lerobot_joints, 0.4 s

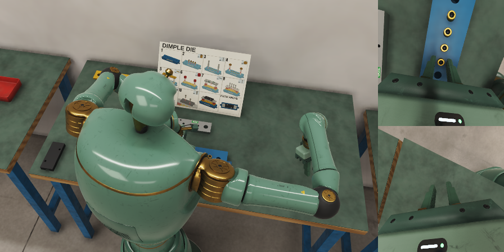R joints 71 77 -69 105 127 -138 23, 373 -492 194, -20 -28 -94, -82 57 0, 27. L joints 75 25 -107 120 70 -72 -127, 314 -1 46, 10 -33 -94, -95 -31 1, 27. Torso joints 391. Base. Camera -445 -415 1352, 54 28 -79, 47 -88 0
{"right_j1.pos": 71.4, "right_j2.pos": 76.5, "right_j3.pos": -68.5, "right_j4.pos": 104.7, "right_j5.pos": 127.3, "right_j6.pos": -138.0, "right_j7.pos": 22.6, "right_grip.pos": 24, "left_j1.pos": 74.9, "left_j2.pos": 24.6, "left_j3.pos": -107.2, "left_j4.pos": 120.4, "left_j5.pos": 70.3, "left_j6.pos": -71.9, "left_j7.pos": -126.9, "left_grip.pos": 24, "t1.pos": 391.0, "forward.pos": 0.0, "left.pos": 0.0, "turn_left.pos": 0.0}

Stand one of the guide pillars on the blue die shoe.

{"right_j1.pos": 71.4, "right_j2.pos": 76.6, "right_j3.pos": -68.6, "right_j4.pos": 104.7, "right_j5.pos": 127.3, "right_j6.pos": -138.0, "right_j7.pos": 22.6, "right_grip.pos": 24, "left_j1.pos": 79.2, "left_j2.pos": 26.3, "left_j3.pos": -105.9, "left_j4.pos": 124.5, "left_j5.pos": 74.9, "left_j6.pos": -73.9, "left_j7.pos": -125.1, "left_grip.pos": 32, "t1.pos": 391.0, "forward.pos": 0.0, "left.pos": 0.0, "turn_left.pos": 0.0}
